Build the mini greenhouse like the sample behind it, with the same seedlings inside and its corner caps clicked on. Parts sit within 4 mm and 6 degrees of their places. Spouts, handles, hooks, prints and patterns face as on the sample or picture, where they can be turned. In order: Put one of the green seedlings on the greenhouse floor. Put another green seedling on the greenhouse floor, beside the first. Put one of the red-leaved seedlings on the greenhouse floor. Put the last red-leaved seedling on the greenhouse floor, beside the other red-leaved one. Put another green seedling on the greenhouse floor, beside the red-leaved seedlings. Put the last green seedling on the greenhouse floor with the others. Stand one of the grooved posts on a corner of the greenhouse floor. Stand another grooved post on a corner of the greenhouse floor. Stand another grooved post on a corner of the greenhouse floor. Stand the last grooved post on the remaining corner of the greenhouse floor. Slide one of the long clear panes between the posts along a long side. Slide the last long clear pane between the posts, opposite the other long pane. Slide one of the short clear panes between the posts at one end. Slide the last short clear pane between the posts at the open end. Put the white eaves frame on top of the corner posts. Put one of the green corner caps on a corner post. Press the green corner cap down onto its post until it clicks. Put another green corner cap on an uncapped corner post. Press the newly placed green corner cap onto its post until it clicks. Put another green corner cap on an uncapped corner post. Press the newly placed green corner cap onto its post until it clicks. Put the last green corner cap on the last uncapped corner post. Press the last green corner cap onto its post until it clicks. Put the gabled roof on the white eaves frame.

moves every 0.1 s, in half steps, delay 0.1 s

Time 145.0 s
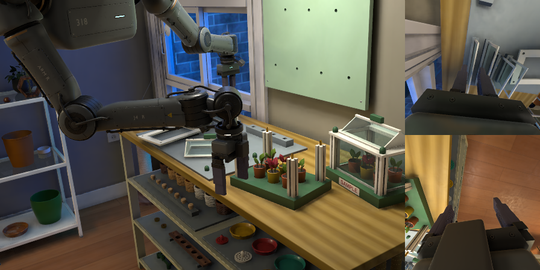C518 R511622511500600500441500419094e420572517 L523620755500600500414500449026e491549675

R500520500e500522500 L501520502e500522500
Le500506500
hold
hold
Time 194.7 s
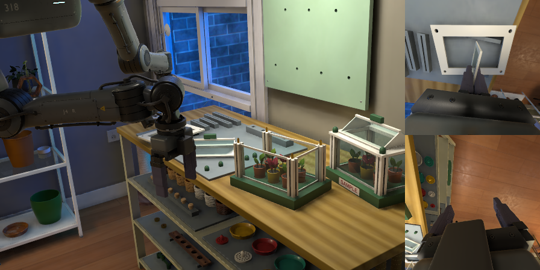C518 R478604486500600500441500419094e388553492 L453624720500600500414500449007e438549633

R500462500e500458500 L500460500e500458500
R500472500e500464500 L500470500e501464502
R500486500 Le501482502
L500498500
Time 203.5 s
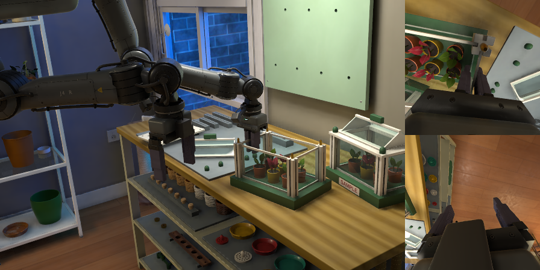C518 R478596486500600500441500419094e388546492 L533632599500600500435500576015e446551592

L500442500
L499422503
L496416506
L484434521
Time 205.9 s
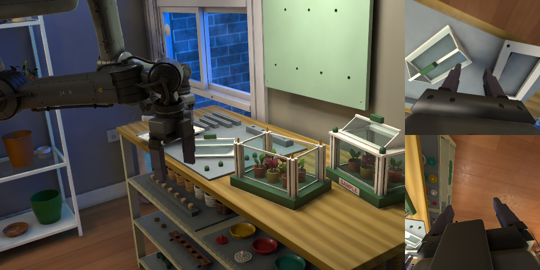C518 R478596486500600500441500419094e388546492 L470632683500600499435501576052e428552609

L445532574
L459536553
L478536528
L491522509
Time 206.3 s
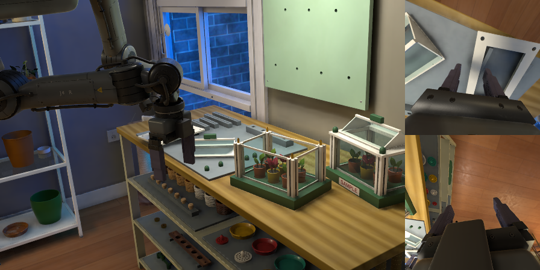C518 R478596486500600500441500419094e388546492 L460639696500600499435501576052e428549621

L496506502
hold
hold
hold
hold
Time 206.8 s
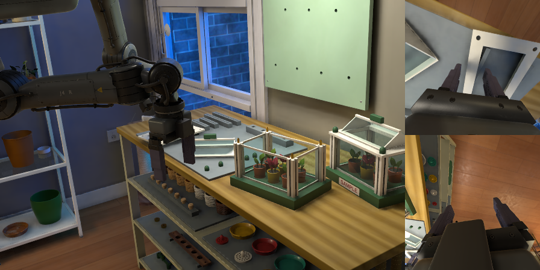C518 R478596486500600500441500419094e388546492 L459641697500600500435500576052e428548622

hold
L500526500
L500552500
L498552501
L500542500
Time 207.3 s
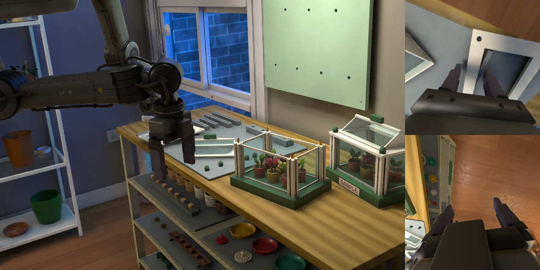C518 R478596486500600500441500419094e388546492 L459650697500600499435501576052e430546627

L500524500
L501516497502500499460
L499516494499500498460
L499516494496500497460
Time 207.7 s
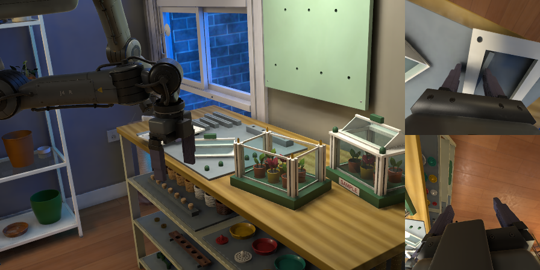C518 R478596486500600500441500419094e388546491 L459651698499600501434499575051e431546628

hold
hold
L504516489496502497460
L510516480496502497470
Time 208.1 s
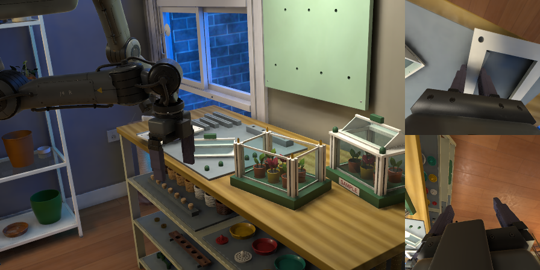C518 R478597486500600500441500419094e388546492 L457651700498600502434498575029e430545629

hold
hold
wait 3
L510490480
L508462480
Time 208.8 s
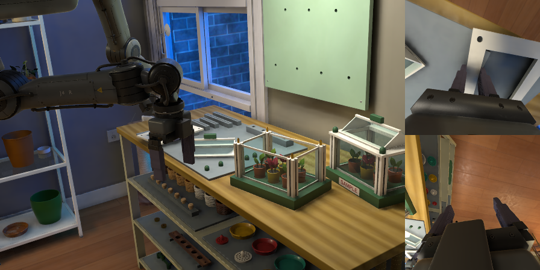C518 R478597486500600500441500419094e388546492 L458651699499600501434498575029e430546627

L502428499
L498412505
L500426500
L499446498
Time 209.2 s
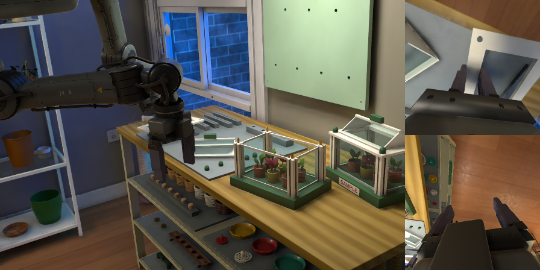C518 R478596486500600500441500419094e388546492 L459636697500600500435500576029e427550618

L500470500
hold
hold
hold
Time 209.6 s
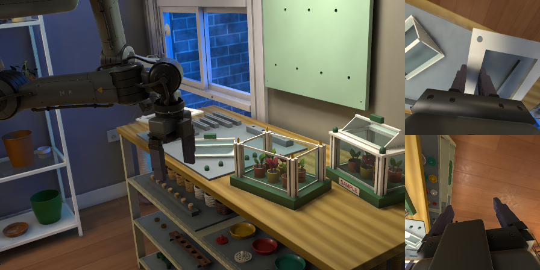C518 R478596486500600500441500419094e388546492 L459630697500600500435500576029e427550617

hold
B503499500
B512495500
B525490500
B537484499
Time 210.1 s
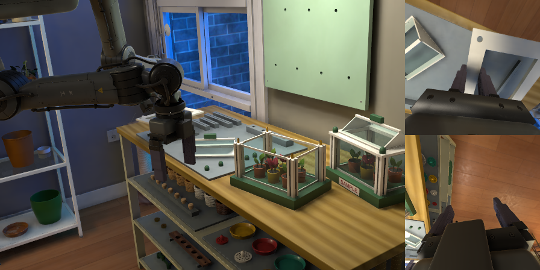C518 R480597483500600500441500419094e391546487 L460630695500600500434500576029e430550612

B546480499
L501502497 B552477499
B554477499
B552478500
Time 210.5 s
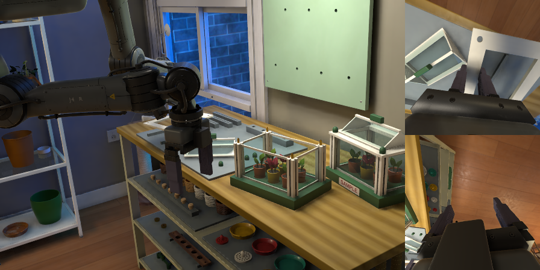C518 R491596462500600500441500419094e403546466 L473630674500600500435500576029e443550591

B546480500
B537483499
B527488499
B514494500
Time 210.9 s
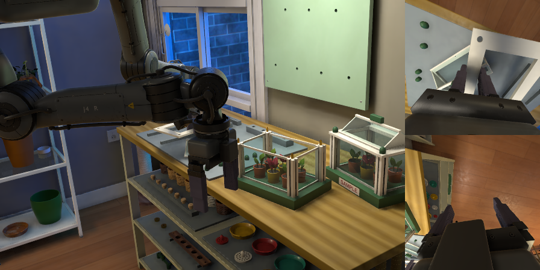C518 R502596444500600500441500419094e412546449 L484631655500600500435500576029e452550575

hold
hold
hold
hold
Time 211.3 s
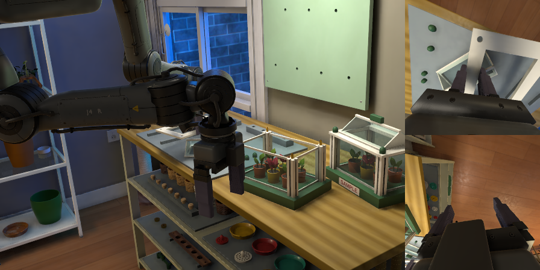C518 R503596443500600500441500419094e413546449 L484630654500600500435500576029e453550574

hold
hold
L508472494500496500500
L519448484500490500500
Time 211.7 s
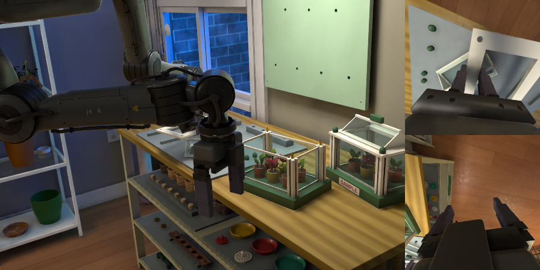C518 R503596442500600500441500419094e413546449 L485630654500600500435500576029e453550573

L541444469502480499500
L559452453500470500500
L568468443500464500500
L570480443500464500500
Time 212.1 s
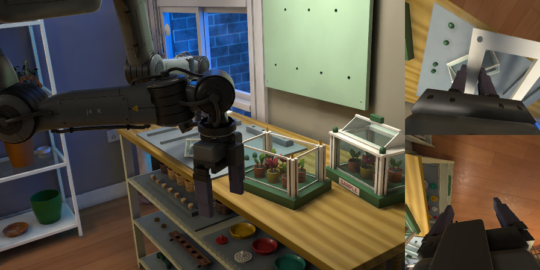C518 R503596442500600500441500419094e413546449 L495618646500600500422500562029e456552564

L569486442500464500500
L570488443500464500500
L570490443500464500500
L570490443500464500500
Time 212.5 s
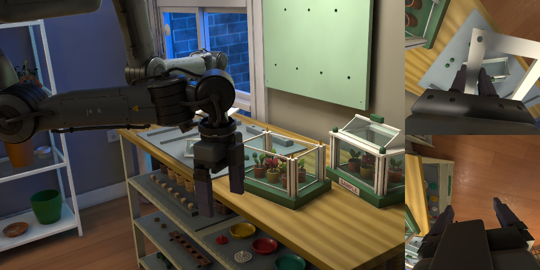C518 R503596442500600500441500419094e413546449 L511615632500600500407500537029e458553559

L569490442499464498500
L570488443499464498500
L570488443500464500500
L569488444500464500500
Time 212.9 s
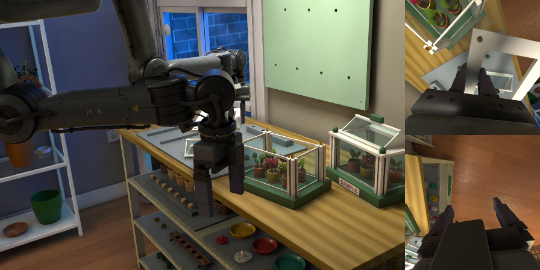C518 R503596442500600500441500419094e413546449 L527613620500600500400500510029e461552559

L570490443500464500500
L569490442500464500500
L570488443500464500500
L569488442500464500500
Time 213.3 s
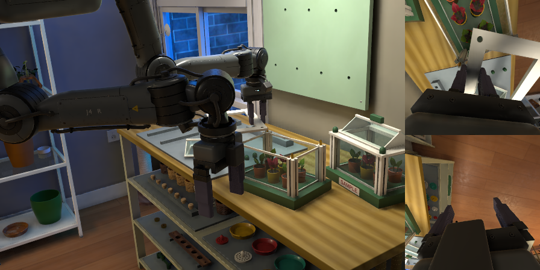C518 R503596442500600500441500419094e413546449 L542610607500600500402500481029e467551560

L570488443500464500500
L570488443500464500500
L570490443500464500500
L569492444500464500500
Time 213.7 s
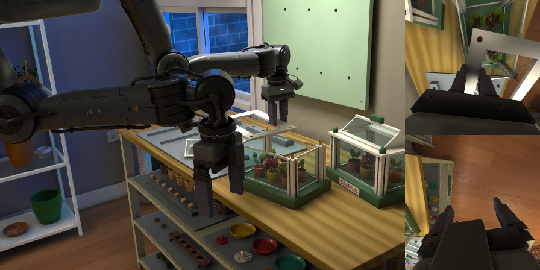C518 R503596442500600500441500419094e413546449 L558608594500600500411500454029e479548559

L560504450500468500500
L549518458500474500500
L528532475500484500500
L511538490
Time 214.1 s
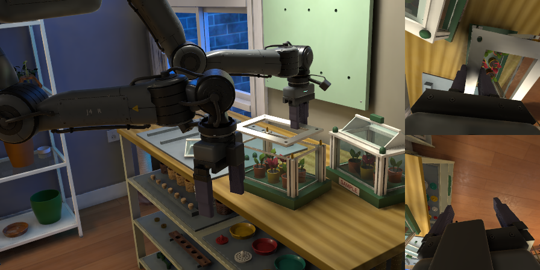C518 R503596442500600500441500419094e413546449 L570610584500600500424500435029e490544555

L501526497
L500508500
hold
hold
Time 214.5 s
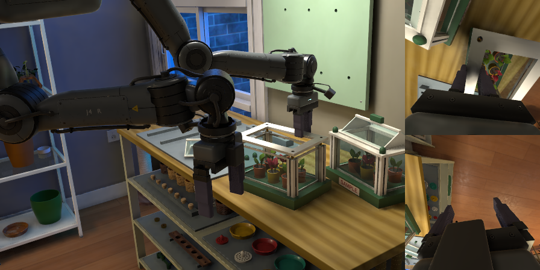C518 R503596442500600500441500419094e413546449 L571615583500600500425500434029e491543554

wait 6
L497500499
hold
hold
hold
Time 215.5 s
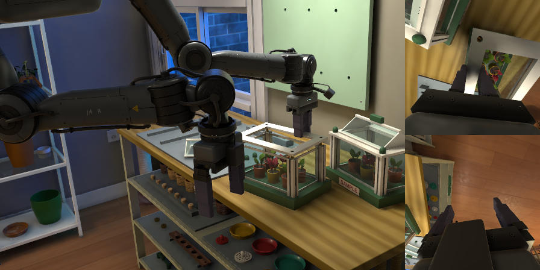C518 R503596442500600500441500419094e413546449 L571615583500600500425500434029e490544554

hold
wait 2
L503490501498500501500
L501482502496500502500
L501486502
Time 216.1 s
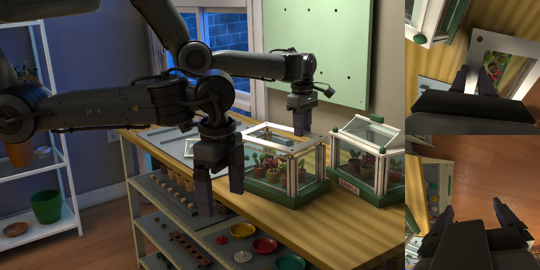C518 R503596442500600500441500419094e413546449 L571613584500600499425499434029e490544554

hold
hold
hold
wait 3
L499508498
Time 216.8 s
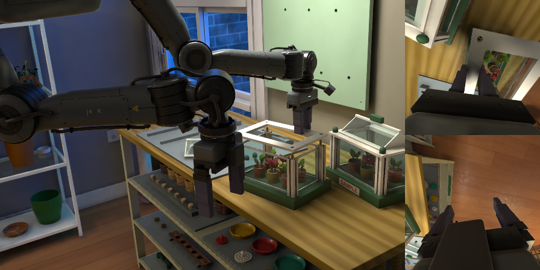C518 R503596442500600500441500419094e413546449 L571613584499600499425499434029e490543554

L499516498
L499520498
L500520500
L500518500
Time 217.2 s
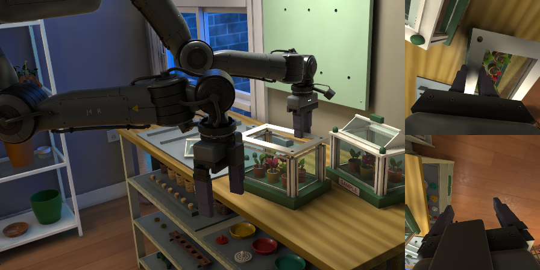C518 R503596442500600500441500419094e413546449 L571617583499600499425499434029e491543553

L500516500
L500508500
L500502500
hold
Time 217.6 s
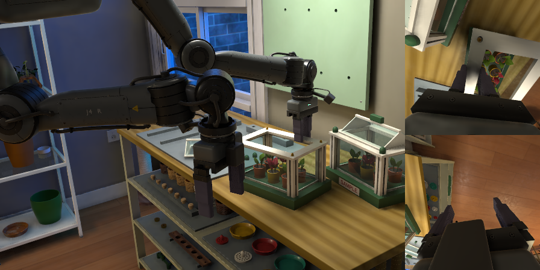C518 R503596442500600500441500419094e413546449 L571619583499600499425499434029e492543553

hold
L500500500500500500515
hold
hold
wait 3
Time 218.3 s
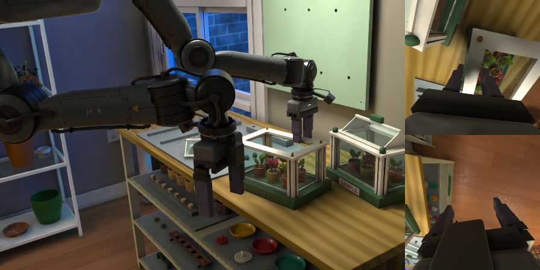C518 R503596442500600500441500419094e413546449 L571619583499600499425499434044e492543553

hold
hold
L499472503
L494444505502500499500
L472440516
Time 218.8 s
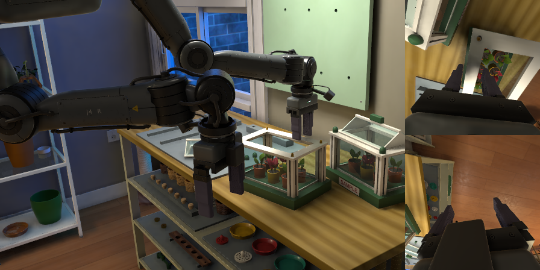C518 R503596442500600500441500419094e413546449 L570613584500600499425500434044e490544554

L443452525500498500490
L417472536
L403490543500496500500
L398498546
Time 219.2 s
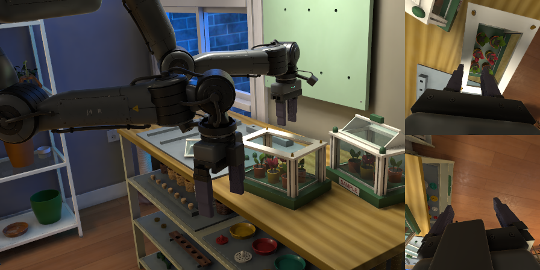C518 R503596442500600500441500419094e413546449 L554606591501600500426500433034e473550560

L398500546501496502500e411518504
L400502546e418512496
L400504546500496500500e429508490
L402506546500496500500e437506484
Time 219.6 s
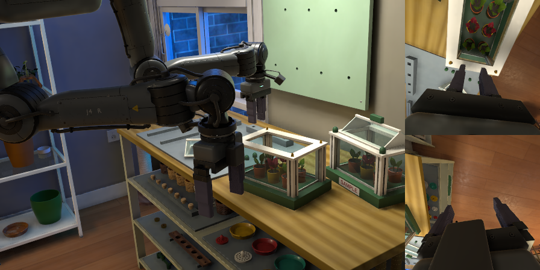C518 R503596442500600500441500419094e413546449 L531606601501600500428500431034e455553559

L401512544
L401518544501496502500
L404524545
L410536544500498500500
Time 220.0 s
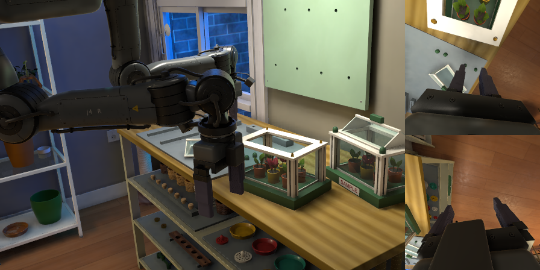C518 R503596442500600500441500419094e413546449 L509609611500600500429500429034e445553552

L416552539500498500500
L434572530501498502500
L452590521501498502500
L477600511
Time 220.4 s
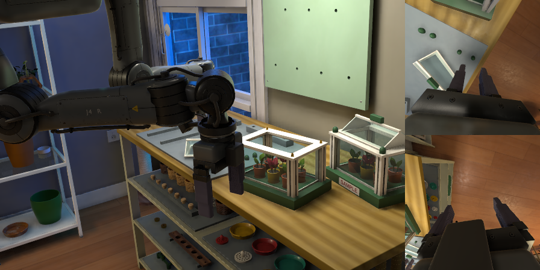C518 R503596442500600500441500419094e413546449 L494625618500600500430500428034e452553542

L495602503
L504586498
L504562498
L503532501
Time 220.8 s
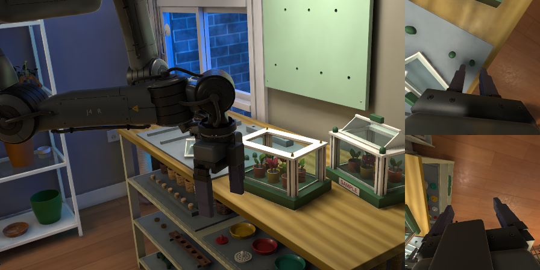C518 R503596442500600500441500419094e413546449 L493644618500600500430500428034e462552543

L503508501
hold
L502500499
hold
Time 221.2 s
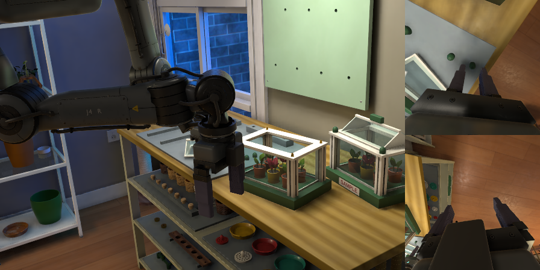C518 R503596442500600500441500419094e413546449 L493645618500600500430500428034e463552543

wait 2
L500520500
L500538500
L500540500
L500532500
